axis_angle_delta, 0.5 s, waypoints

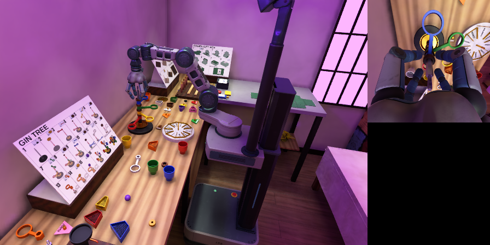R 642 -50 240, 0 0 -100, -77 64 0, 50, tips 0 -34 157, 34 0 158, 0 34 158, -35 0 158. Base. Camera 90 1104 802, 18 -84 -51, -97 -24 4

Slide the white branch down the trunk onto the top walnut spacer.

position: -0.2 1.0 8.4; rotation: 0.16 -0.20 0.97 0.2; gripper: 5.0; thumb: 0.0 0.0 0.0; index: 0.0 0.0 0.0; middle: 0.0 0.0 0.0; ring: 0.0 0.0 0.0
base: 0.0 0.0 0.0
